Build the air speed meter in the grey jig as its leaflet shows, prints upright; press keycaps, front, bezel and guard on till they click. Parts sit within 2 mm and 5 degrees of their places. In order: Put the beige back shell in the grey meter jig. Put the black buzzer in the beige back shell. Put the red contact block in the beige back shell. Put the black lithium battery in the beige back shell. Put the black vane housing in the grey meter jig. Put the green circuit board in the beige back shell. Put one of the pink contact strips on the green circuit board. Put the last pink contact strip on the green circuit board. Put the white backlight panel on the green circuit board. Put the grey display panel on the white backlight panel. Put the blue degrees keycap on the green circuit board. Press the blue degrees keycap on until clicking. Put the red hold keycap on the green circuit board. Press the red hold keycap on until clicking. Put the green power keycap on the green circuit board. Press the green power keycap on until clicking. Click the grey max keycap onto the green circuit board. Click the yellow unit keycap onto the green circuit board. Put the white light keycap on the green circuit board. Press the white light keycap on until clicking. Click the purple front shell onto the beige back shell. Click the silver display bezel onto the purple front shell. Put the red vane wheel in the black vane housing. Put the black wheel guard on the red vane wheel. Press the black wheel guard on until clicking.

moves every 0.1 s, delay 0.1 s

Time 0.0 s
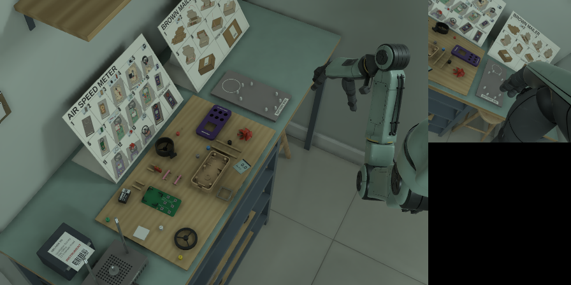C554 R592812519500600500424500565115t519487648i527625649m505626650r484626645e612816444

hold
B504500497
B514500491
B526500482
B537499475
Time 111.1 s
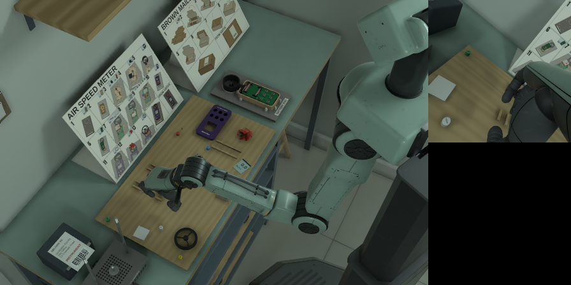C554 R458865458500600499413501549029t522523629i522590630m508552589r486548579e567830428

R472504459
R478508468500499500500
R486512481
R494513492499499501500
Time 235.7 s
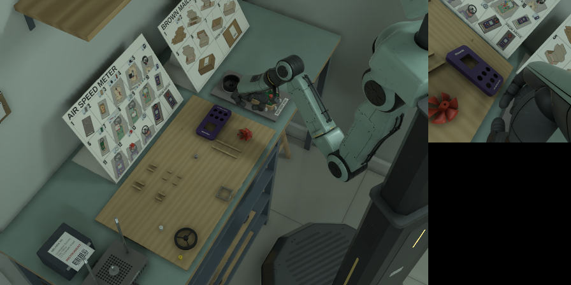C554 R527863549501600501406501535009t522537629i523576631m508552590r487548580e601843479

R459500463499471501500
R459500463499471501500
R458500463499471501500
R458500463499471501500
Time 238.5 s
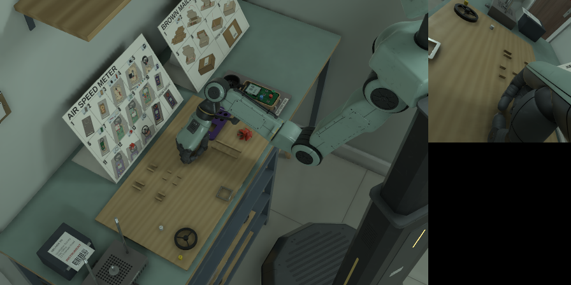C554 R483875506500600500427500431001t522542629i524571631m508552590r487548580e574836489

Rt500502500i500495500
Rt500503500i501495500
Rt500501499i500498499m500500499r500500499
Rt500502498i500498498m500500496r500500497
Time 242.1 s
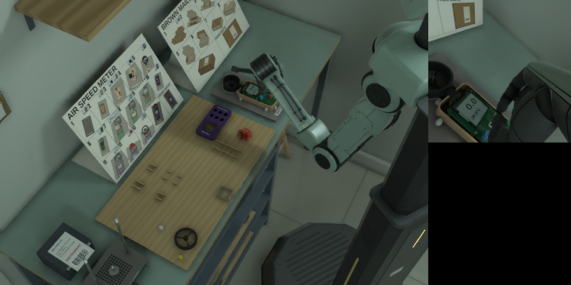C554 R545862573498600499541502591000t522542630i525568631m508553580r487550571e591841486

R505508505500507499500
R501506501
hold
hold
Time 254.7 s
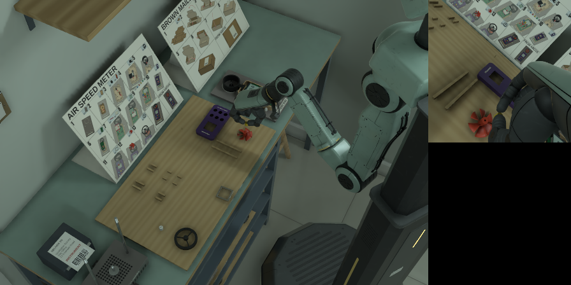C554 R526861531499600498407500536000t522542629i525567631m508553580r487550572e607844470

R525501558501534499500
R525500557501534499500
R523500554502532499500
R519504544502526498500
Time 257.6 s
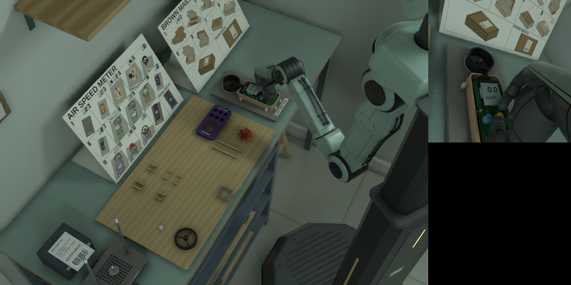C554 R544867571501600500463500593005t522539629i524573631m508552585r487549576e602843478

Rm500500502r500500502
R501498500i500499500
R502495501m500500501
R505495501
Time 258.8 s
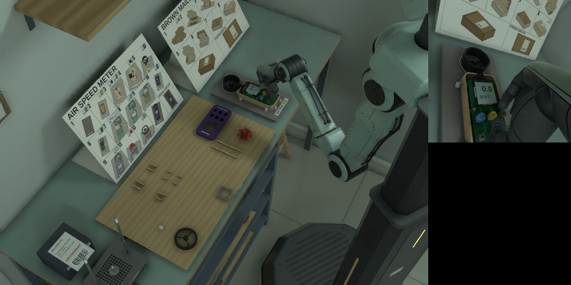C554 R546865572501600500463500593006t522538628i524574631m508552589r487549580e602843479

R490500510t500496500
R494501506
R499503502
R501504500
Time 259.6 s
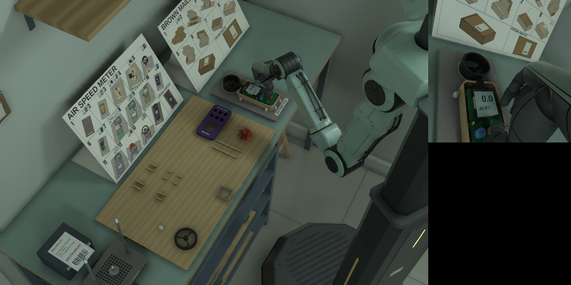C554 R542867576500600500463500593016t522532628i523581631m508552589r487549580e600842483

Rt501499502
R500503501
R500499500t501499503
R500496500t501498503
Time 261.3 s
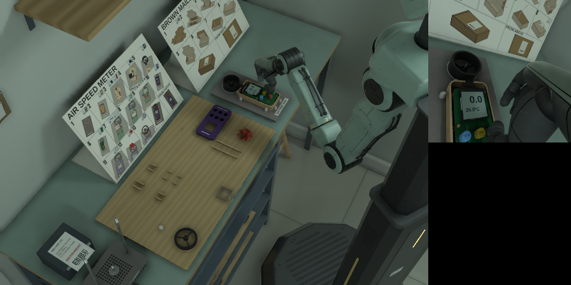C554 R545866581500600500463500593016t522531628i523581631m508552589r487549580e599842485

R500505500
R500507500t500500501
R500507500
hold
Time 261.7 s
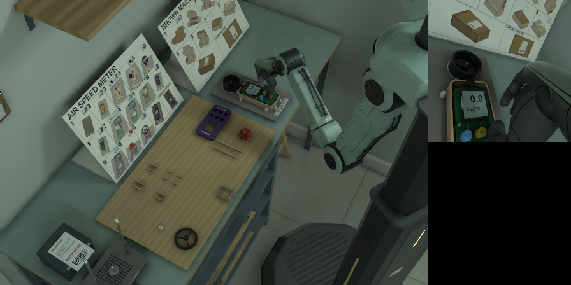C554 R545867581500600500463500593016t522532627i523581631m508552589r487549580e599842485

R500503500t501499502
R500500500t501499503
R500496500
R500493500
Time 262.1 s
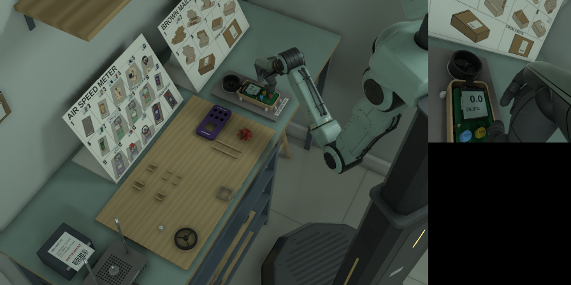C554 R545866581500600500463500593016t522532629i523581631m508552589r487549580e599842485

R500494500
Rt500500499
hold
hold
R495497492500499500500t499504499i500496500
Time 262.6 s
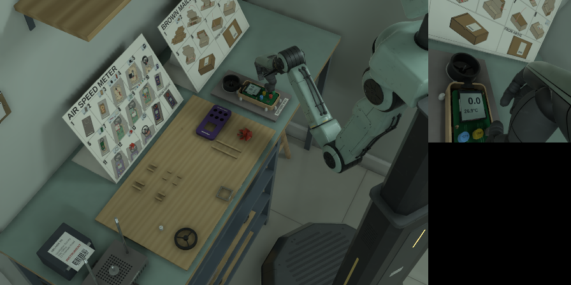C554 R545864581500600500463500593016t523531629i523581631m508552589r487549580e599842486

R489495482500498500500t500503499i501498499
R482496470500497500500t501510496i502491496m500500498r500500498
R476499461500497500500t500501500i500498500m500500501r500499500
R472500454500497500500t500499500i500499500m500500501r499500500
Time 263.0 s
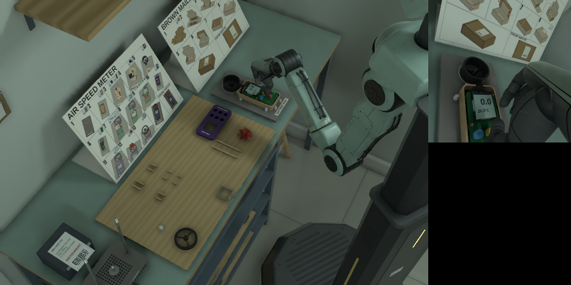C554 R540863573500600500460500592009t523536628i524577629m508552589r487549579e599843482

R469500449499496500500t500507498i501492498m500500498r500500498
R468500448499495500500t500500501i500500501m500501500r500500501
R468500448499495501500t500503500i500497500m500500499r501500500
R468500448499495501500t500496502i499505502m500500502r500500502
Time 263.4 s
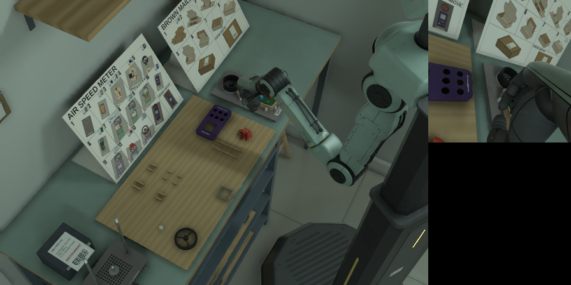C554 R527863551501600501455500589002t523541627i525571628m508553588r487548578e602844475

R468500448499495500500
R467500447499496500500
R467500447499496501500
R468500448498495501500
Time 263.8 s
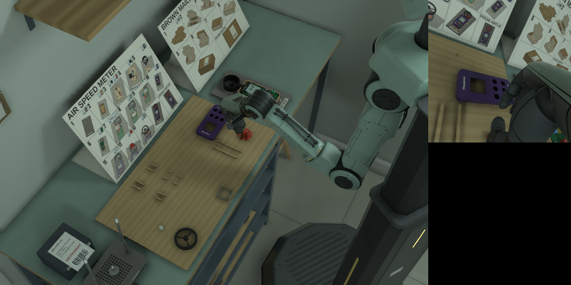C554 R512863528501600501449499586008t523537628i524576630m508553590r487548580e602844471

R468500448498495500500
R467500447499495500500
R466501447499495500500
R467500448499496500500
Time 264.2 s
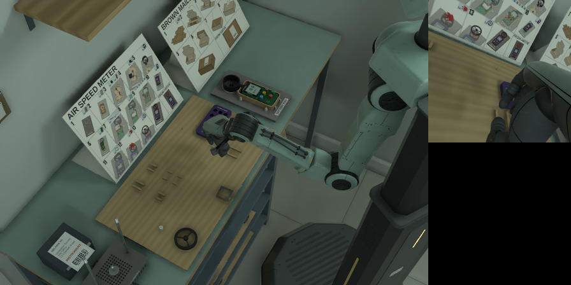C554 R498863504500600501443499582008t523537628i524576630m508553590r487548580e596843470

R467499448499496500500
R467500447499495500500
R468500448499495501500
R468500447498495501500
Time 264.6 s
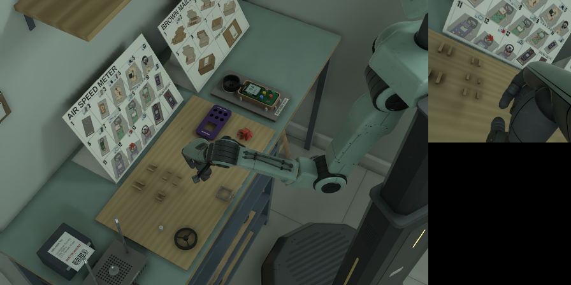C554 R485863484501600501439500579008t523537628i524576630m508553590r487548580e584841466

R468499447498496500500
R468499448499496500500
R468501449499495501500
R472505456499496501500
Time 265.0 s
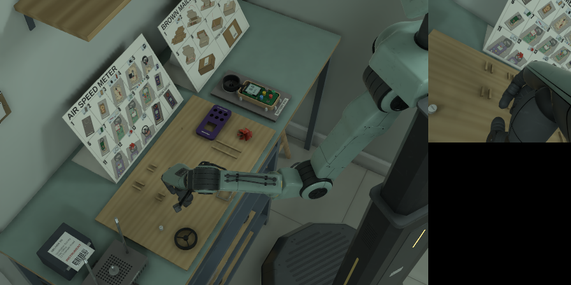C554 R471863460501600500434500575008t523537628i524576630m508553590r487548580e570836458

R478509465499497501500
R487514480499498501500
R494515492
R498510498
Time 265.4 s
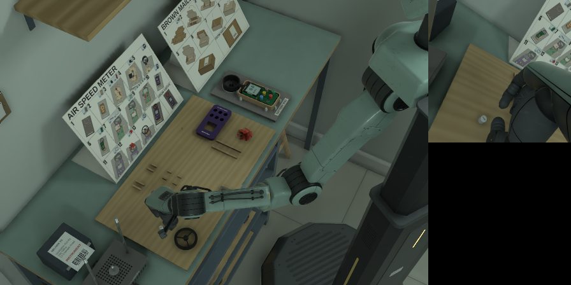C554 R459867441500600500430500571008t523537628i524576630m508553590r487548580e562831451

hold
hold
hold
hold
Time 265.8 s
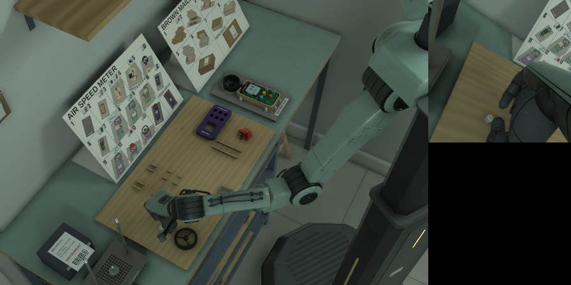C554 R459869441500600500430500571008t523537628i524576630m508553590r487548580e562831451

R498503498
R496506496500499500500
R496508497
R498509499
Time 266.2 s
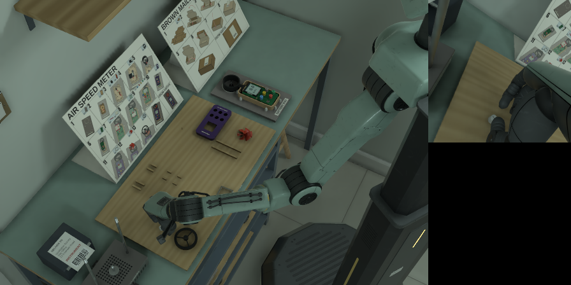C554 R458871440500600500429500571008t523537628i524576630m508553590r487548580e562831451

R500508500
R501506500
R501504500
hold
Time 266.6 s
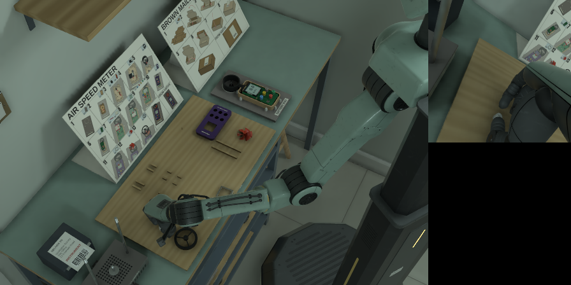C554 R457874440500600500429500571008t523537628i524576630m508553590r487548580e562831451

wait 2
Rt499504500i500497500
Rt499505500i500495500
hold
Rt500503500i500495500
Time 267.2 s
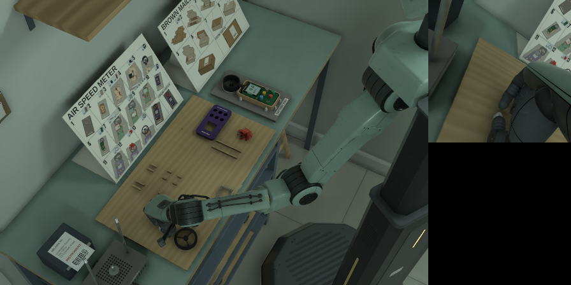C554 R458875440500600500429500571005t522539629i524574630m508553590r487548580e562831451

Ri500495500
Rt500502500i500495500
Rt500503500i500495500
Rt500500499i500499499r500500499
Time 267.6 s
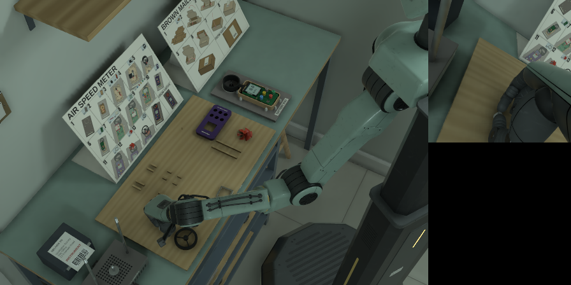C554 R458875440500600500429500571000t522543629i524568631m508552590r487548580e562831451

Rt501502498i501498498m500500497r500500497
Rm500499496r500500496
R500499500t501504499i501496499r500500496
R500497500m500500496r500500496
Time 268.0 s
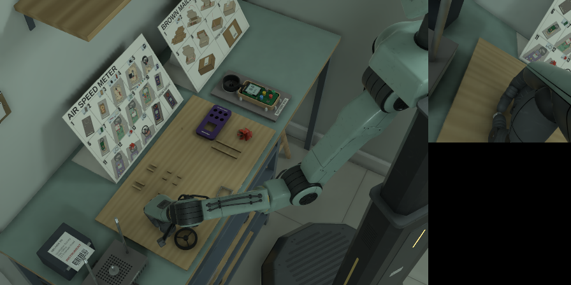C554 R458875440500600500429500571000t522542628i525568631m508552587r487548577e562831451

R500494500m500500496r500500497
R500491500m500500496r500501497
R500488500
R500485500m500501498r500501498
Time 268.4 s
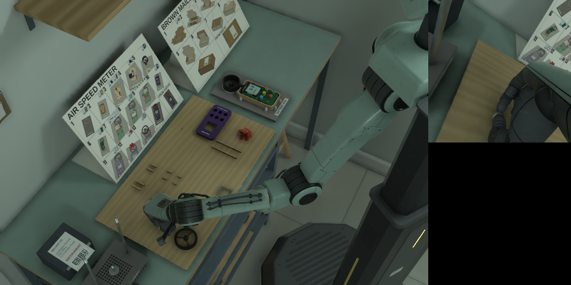C554 R458873440500600500429500571000t522542629i525567631m508552582r487549573e562831451

R501483502
R503481505
R510482515500498500500
R520487528500496499500
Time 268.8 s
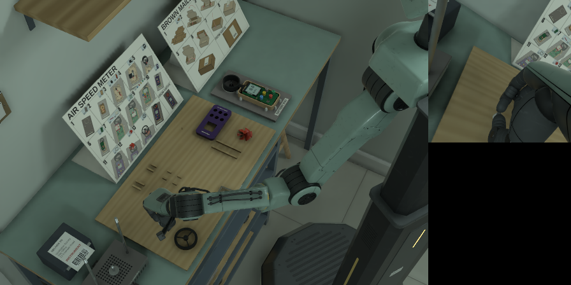C554 R458866440500600500429500571000t522542629i525567631m508553580r487550571e561831451

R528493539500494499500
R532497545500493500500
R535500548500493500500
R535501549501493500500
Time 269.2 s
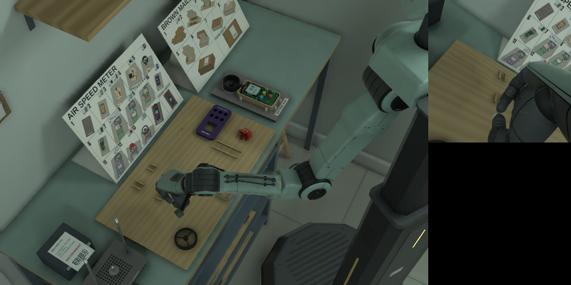C554 R469861456500600499423500564000t522542629i525567631m508553580r487550571e573837460

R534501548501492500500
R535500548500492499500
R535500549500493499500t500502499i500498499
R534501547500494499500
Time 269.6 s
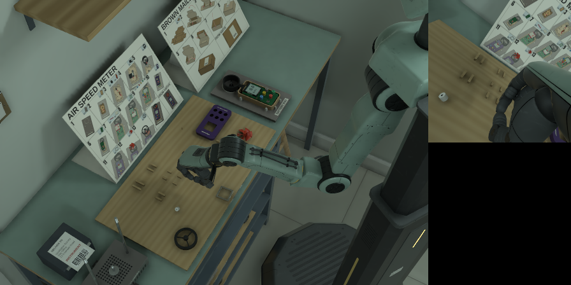C554 R483861475499600500417500555000t523546628i526564630m508553580r487550571e590842468

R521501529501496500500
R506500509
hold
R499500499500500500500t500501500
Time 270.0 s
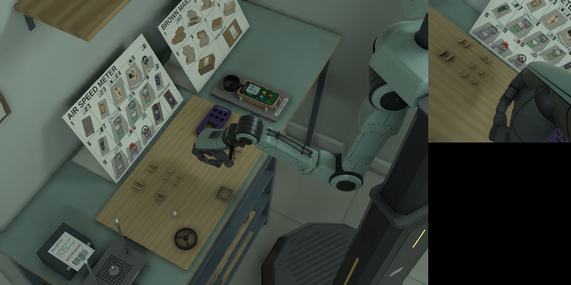C554 R495861491499600500413500549000t523546627i525563630m508553580r487550571e599844470

R498500496498500501500t499500500i500501500m500500501r500500501
R493501490497500502500t500495501i499507501m500500503r500499505
R487502481495500503500t499491502i498511501m500501505r500499507
R482502474493499503500t500491501i498511501m500501505r500499507
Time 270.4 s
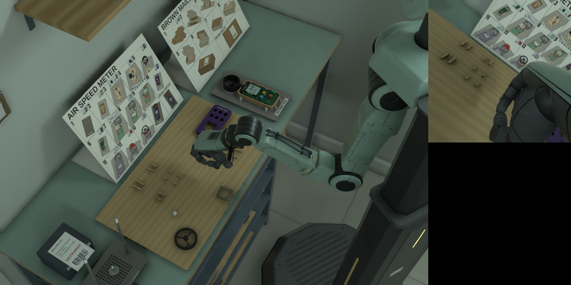C554 R494861490498600498413500549000t522546628i525564630m508553581r487550572e599843470

R478503469490499505500m500501504
R475505466488499506500
R476508466487499507500m500500502
R477509467486500508500
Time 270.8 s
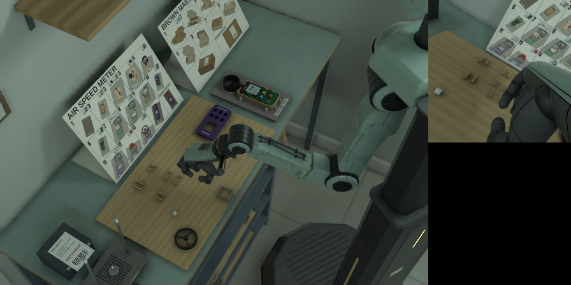C554 R485863477493599486412500548009t522537629i523576631m508554587r487548579e595843469

R480511470485500508500m500499501
R483513475484499509500m500499501
R487514482486499508500m500499501
R491513488488500507500
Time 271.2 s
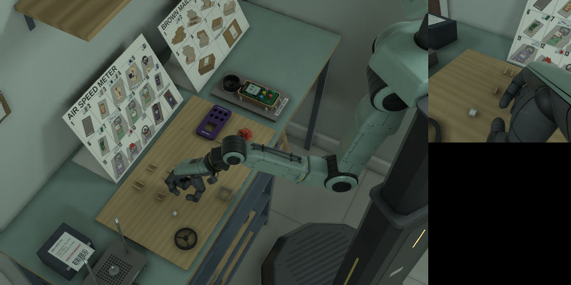C554 R474867462483592465411501546010t522536629i523577631m508553588r487548580e595843469

R494511492490500505500
R497508496493500504500
R499504499
hold
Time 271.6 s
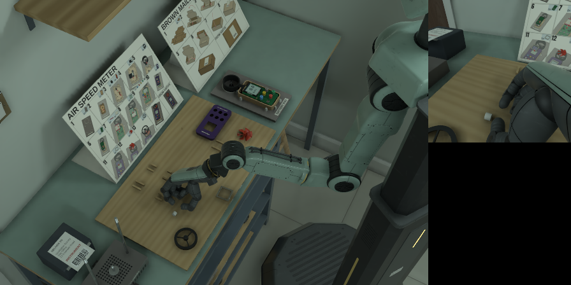C554 R470872456475583450411501545009t522536629i523577631m508553589r487548580e598843469

hold
R497502496500497500500
R493504493500494500500
R493505492
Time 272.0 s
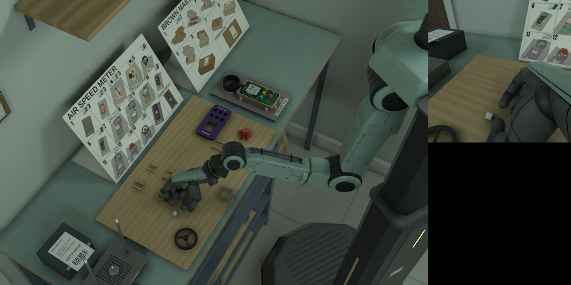C554 R470873455475582449410500544009t522536629i523577631m508553589r487548580e597843469

R495506493
R498505494
R499503497
hold
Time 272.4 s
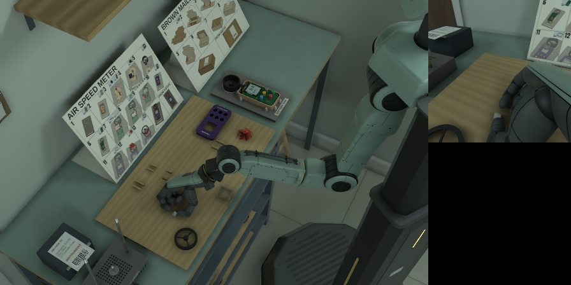C554 R467875452477582448409500541009t522536629i523577631m508553589r487548580e595843469

R500501500
hold
hold
Rt500501500i500498500
Rt500504500i501495500
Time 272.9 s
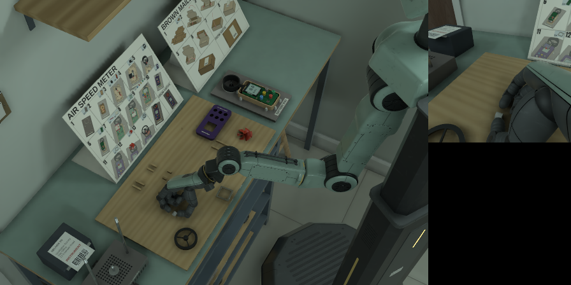C554 R467876452477582448409500541009t522536629i523577631m508553589r487548580e595843469

Rt500504500i501495500
Ri501494500
Ri500495500
Rt500502500i500495500
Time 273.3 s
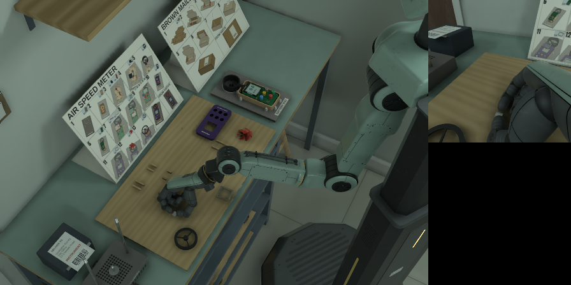C554 R467876452477582448409500541003t522540629i524571631m508552589r487548580e595843469

Rt500503500i501494500
Rt500504500i501495500
Rt500501499i500498498
Rt500503498i500497497m500500497r500501497
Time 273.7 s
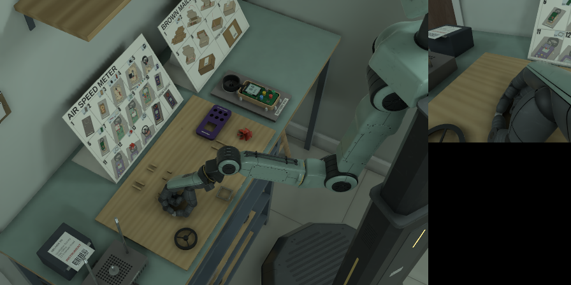C554 R467875452477582448409500541000t522541630i525566632m508552589r487548580e595843469

R500500499m500500496r500500496
R500498500t501504498i501496498m500500496
R500496501m500500496r500500497
R501494503502499499500t500504498m500500496r500500497
